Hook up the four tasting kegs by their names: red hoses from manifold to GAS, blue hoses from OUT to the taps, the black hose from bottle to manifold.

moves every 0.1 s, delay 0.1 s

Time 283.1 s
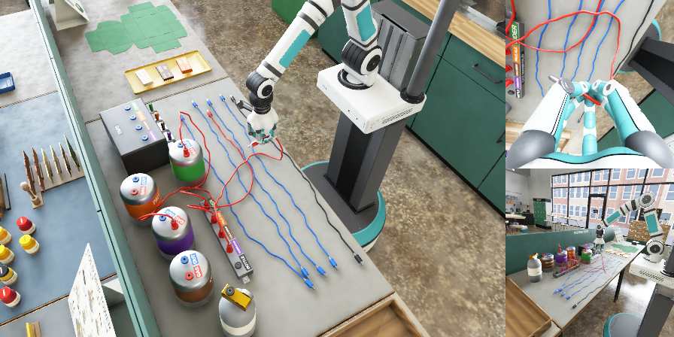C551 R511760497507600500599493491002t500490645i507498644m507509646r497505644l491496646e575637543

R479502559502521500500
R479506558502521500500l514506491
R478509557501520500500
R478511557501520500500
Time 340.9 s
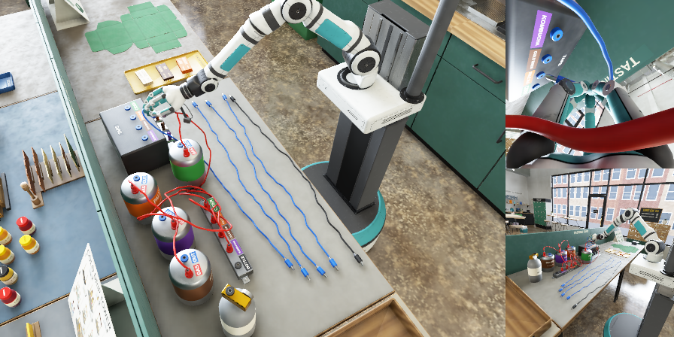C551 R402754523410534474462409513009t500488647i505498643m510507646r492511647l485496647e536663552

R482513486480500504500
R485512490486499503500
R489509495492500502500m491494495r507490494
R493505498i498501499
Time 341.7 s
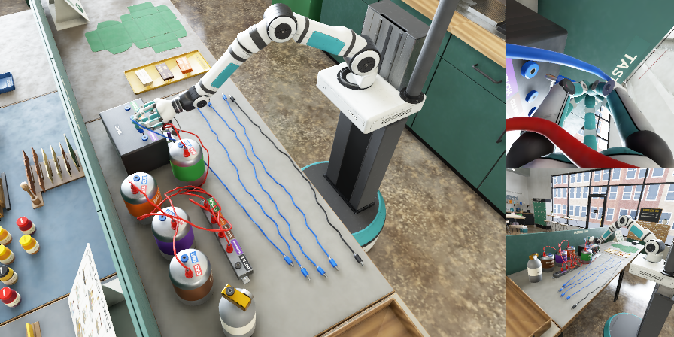C551 R393761516408521466466414538010t500488647i505497643m510507646r492511647l485496647e525679550

Ri498501499m492495495r506491494l511503494
hold
Ri499501499
R501499501
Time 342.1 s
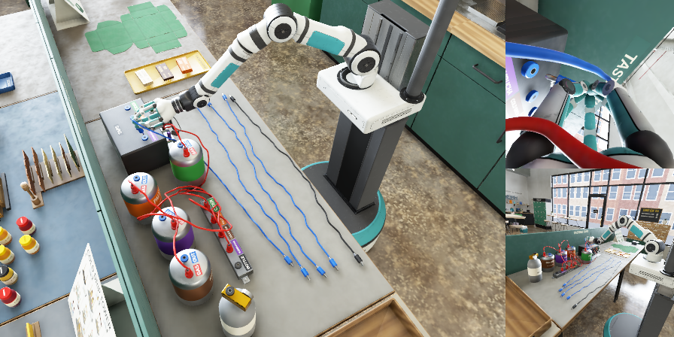C551 R393761516408521466466414538009t500488647i505497643m510507646r492511647l485496647e525679550

hold
Rt500508496i498502499m491494495r507490494l512503494
Ri497502499
hold
R501499501500496500500i498501499
R500498501500488500500t500507496i499501499m492495495r506491494l511503494
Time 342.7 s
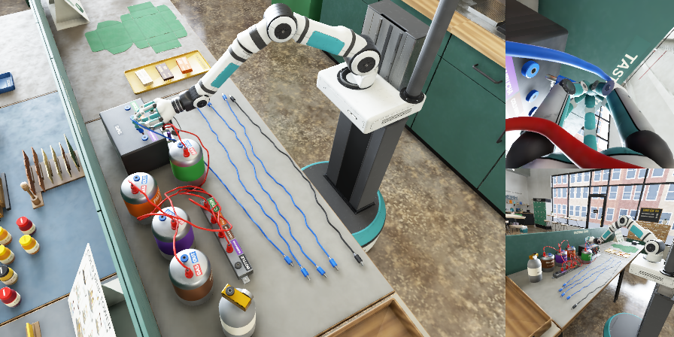C551 R393761516409521465466414537009t500488647i505498643m510507647r492511648l485496647e525679550

R500498501500482500500t500506497i501501500m493497496r505493495l509502496
R501499501500479500500t500505497i501500501m493497497r504493496l508502496
R502499501499480500500
R502500501500488500500r505493496l509502496
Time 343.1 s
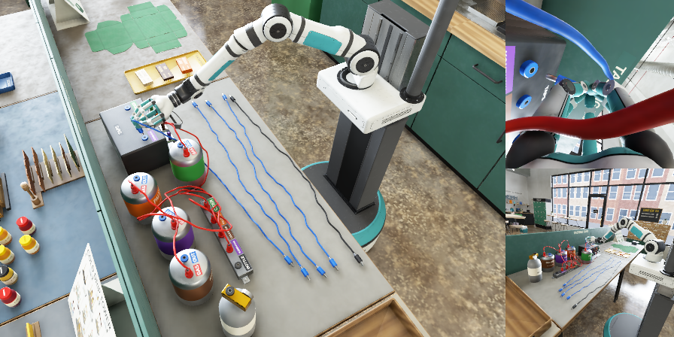C551 R393761516421521442457414527010t500488647i506497643m510507647r492511648l485496647e522683556

hold
R502498499t500506497i501501500
hold
hold
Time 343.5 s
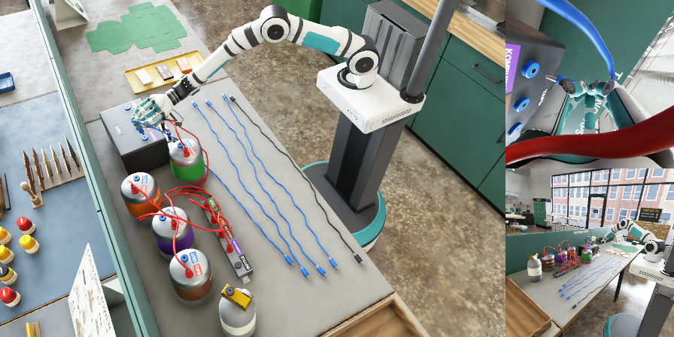C551 R393761516425521437456414524010t500488647i505497643m510507647r492511648l485496648e521685559

hold
R501503501t500505497l508502496
R500508502
R500508502
R501506501t500506497l509502496
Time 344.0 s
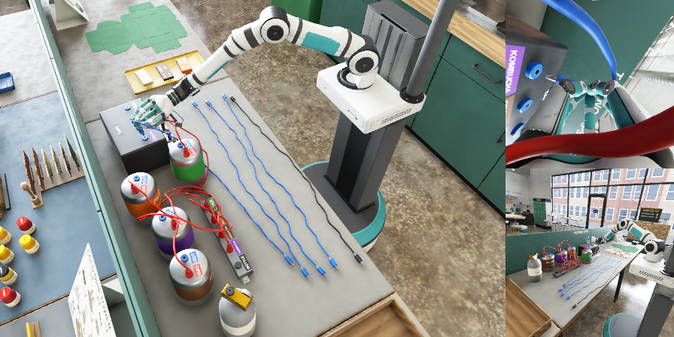C551 R393763516425521437456414524010t500488647i506497643m510507647r492511648l485496647e521687559

R501504501i499501500m493496496r506492495l510503495
R501504501t500507497m492496496
R502504501t500506497i500501501m493497497l509502496
R502503501t500505497i502500501m494498497r504494496l508502496
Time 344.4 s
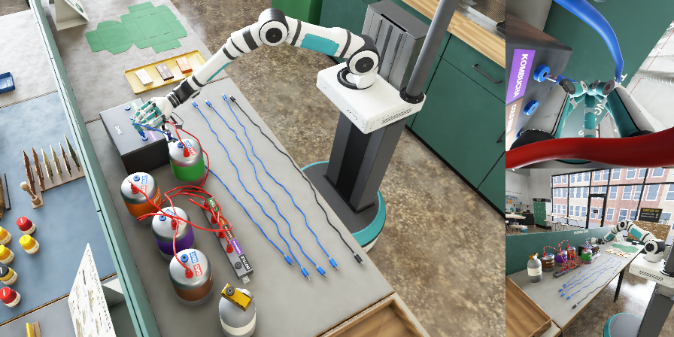C551 R393766516425521437456414524010t500488647i505497643m510507647r492511648l485496647e520689559

R504503502
R507502504l508502497
R508503505
R507504504i501500501
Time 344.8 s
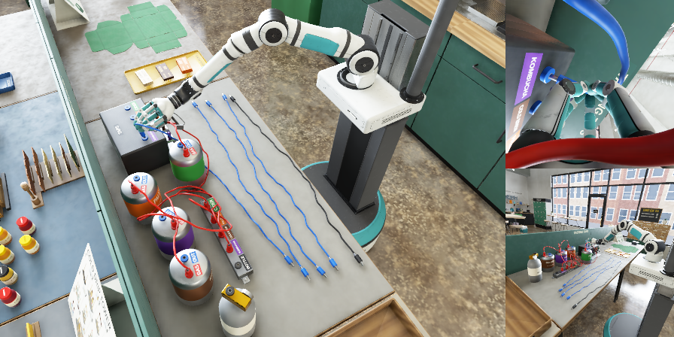C551 R394767517425521437456413524010t500488647i506498643m510508647r492512648l485497647e520688560

R505504502l508501496
R503503501m493496497r505492496l509501496
Rt500506497i499500500m492495496r505491495
Rm492494496r505490495l510501495
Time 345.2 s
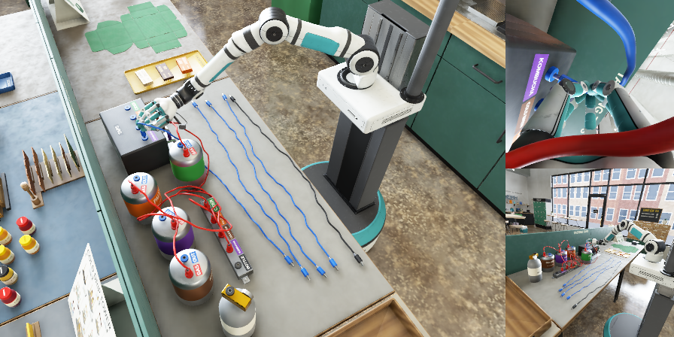C551 R396767518425521437456413524011t500489647i506498643m510509647r492513648l485498648e520688560

Rm492494495
R501503500m492495496
R500504499t500505497i501500500m493496496r504491495l509500496
R502505499t500504498i501499501r504492496l508500497
R505505500500500499500i502499501m494497497r503493496l507500497
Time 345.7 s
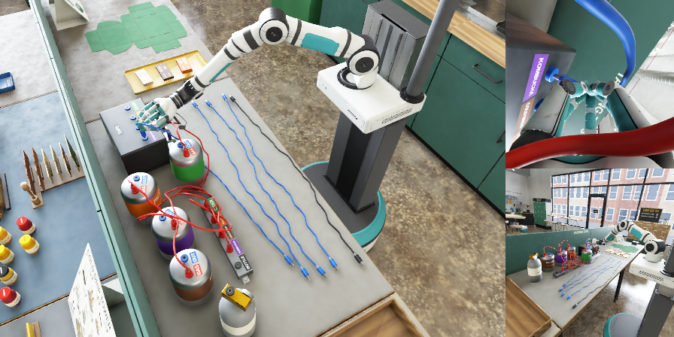C551 R395768518425520437456413524011t500489647i505499643m510509647r493513648l485498648e520688560

R504504502
R502503504t500504498
R500503503i502499502r503493497
R499503501i503499502l507499497
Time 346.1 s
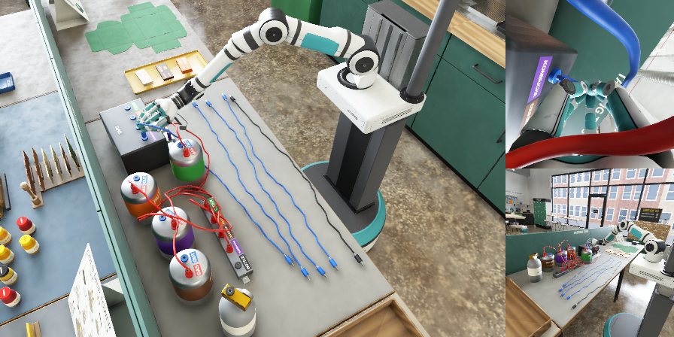C551 R396769519425521437456414524011t500489647i506498643m510509647r492513648l485498648e520688560

Rt500503498
R502503499m494498498r503494497
Rt500503499m495498498l506499498
R502503499
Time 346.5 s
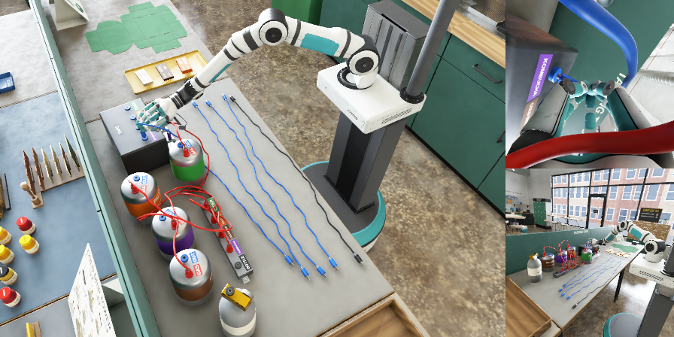C551 R395769519425520437456414524011t500489647i506498643m511509647r492513648l485498648e520689560

Rt500503498m494497497r503493496l507499497
Rt500503498r503493497l507499497
Rm494498498l506499497
Rt500503499i503499502r503494497
R502504500501500499500
R502508500504500497500m495498498
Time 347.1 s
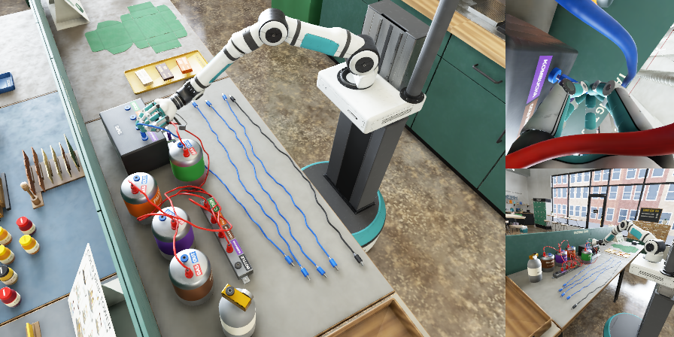C551 R395769518425520437456413524011t500489647i506498643m511509648r492513648l484498648e520689560

R503512499507499494500r502494497l506498498
R503516499508499492500i503498502
R503519499508500492500t500501499
R503521499508500492500i503497502
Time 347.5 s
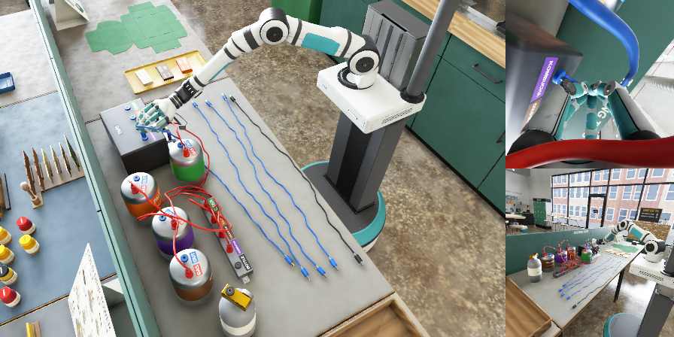C551 R396771518427529438451414517014t500490647i507500644m512511649r494517649l485503647e520688560

R503523500508499492500
R502522500507499493500m493496497l504492500
R502524501506500493500
R504524502
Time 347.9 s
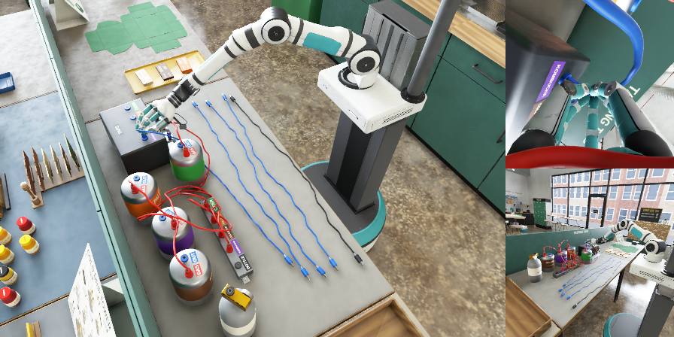C551 R396773517430540440445417509014t500493645i507502643m513512649r495519649l486506645e521687558

R505523504
R502514503
R499506501m492494496
R499505501t500499501r500486496
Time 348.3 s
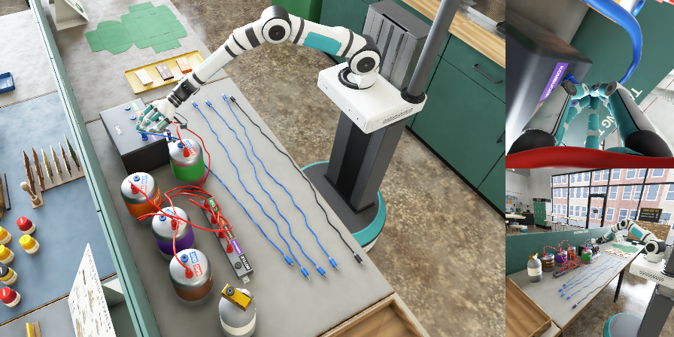C551 R397773517431543441443418507015t500493645i507502643m513513650r495521649l486508645e521686558

Ri501497502l505490500
R500508500m493495496
Rm493496496
R500508500t500501499i502498501l504495499
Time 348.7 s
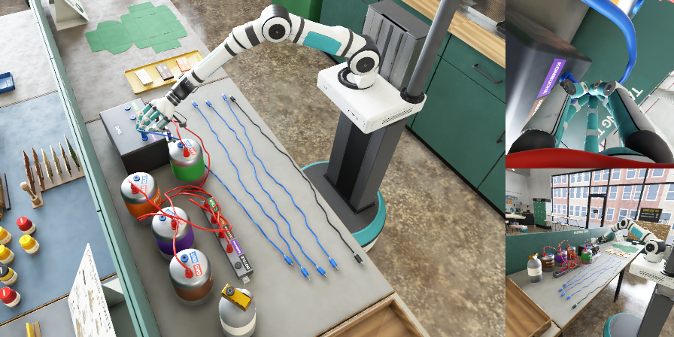C551 R396772518432544442442419507014t500490647i507499644m512511649r495518649l486505646e521685558

R500503500t500493501i510495503m499503498r495496498l496492501
R501498500t500480501i524490503m508516499r486509499l482488501
R501496500t500471501i533488502m514525499r480518498l473485501
R502496500t500475499i528491500m517527499r482520498l473484499
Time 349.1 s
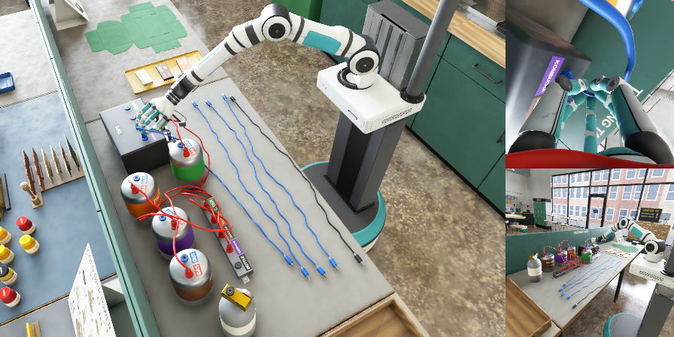C551 R396771518432545442441419506026t500480647i520494647m513514646r488519648l478498647e522684558

R503493502t500480499m516525500r489514499l483491500
R507492505t500491499m515525501
R513491509500500501500i504499500m514524502l498499500
R518490513m514524502
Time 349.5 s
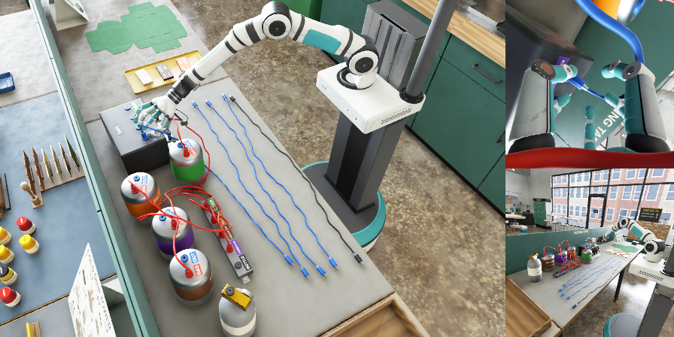C551 R398772520432546443441420506067t500455647i541487646m522528643r474536647l457486647e523682559

R524488519m514523502
R531492525m505508501
R535496529m496492501
R536495530501500500500m493488501
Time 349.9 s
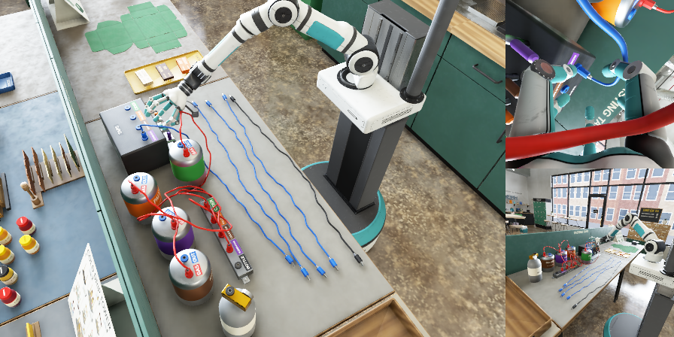C551 R410768529432545443442419506084t500455647i543486646m534549646r474537647l457486647e528672563

R531492526505501502500m494489501
R523490520510502505500m496494500
R518490517516503508500
R515491515521504508500
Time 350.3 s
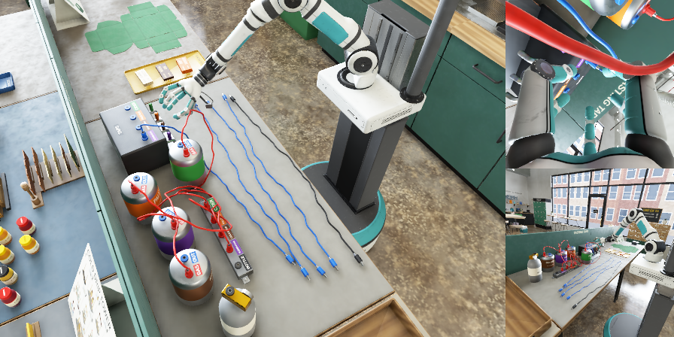C551 R422764540428547449446416499075t500455647i543486646m527537647r474537647l457486647e536662567

R514492516524504507500
R513493517525503505500
R512493519526501503500
R510494520526500501500
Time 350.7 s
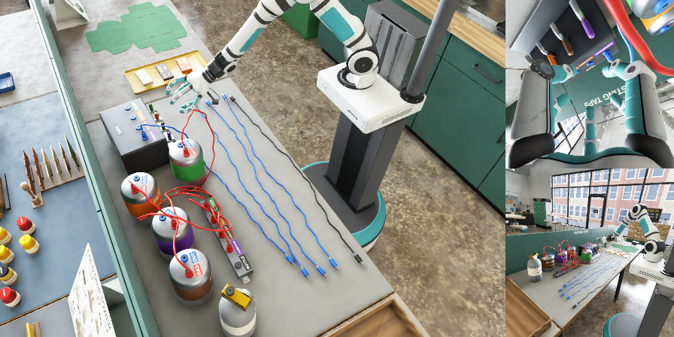C551 R428761549421555474454418466074t500455647i543486646m527537646r474537647l457486647e546651564

R509495521524500498500
R508497521521500496500
R506499519518498496500
R504500515514497495500
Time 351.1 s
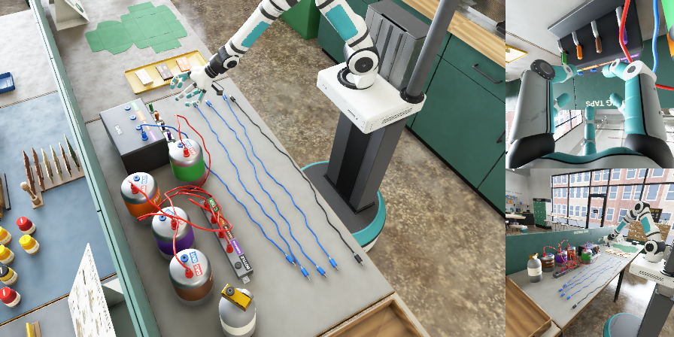C551 R431760558423563491452433443074t500455647i543486646m527537646r474537647l457486647e550648563

R503500514511498495500
R503501515510498496500
R504502515510497495500
R504505520512494490500
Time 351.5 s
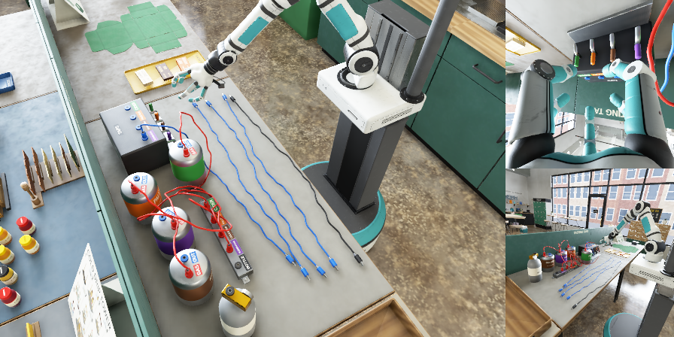C551 R432761564428569500450448431074t500455647i543486646m527537646r474537647l457486647e551647563

R504510528514490486500
R503515531514488484500
R502518529512486483500
R502521526510484483500
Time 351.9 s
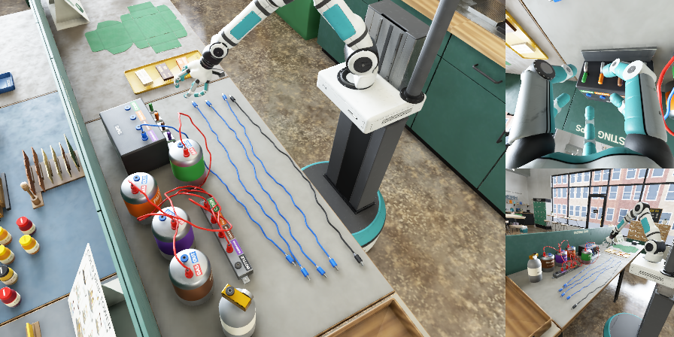C551 R434767575444583505454474415074t500455647i543486646m527537646r474537647l457486647e548650566

R501522523509483483500
R501524521508482483500
R501526520506482483500
R500527518505482483500
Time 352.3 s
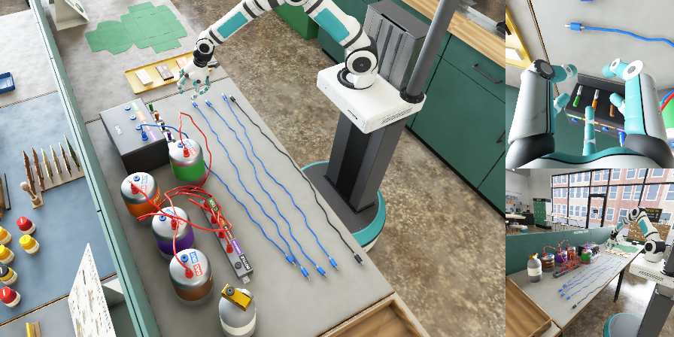C551 R435779585467594504474495403074t500455647i543486646m527537646r474537647l457486647e539658571

R500528516503481484500
R500529514502481485500
R500529511501481486500
R501525507500484489500
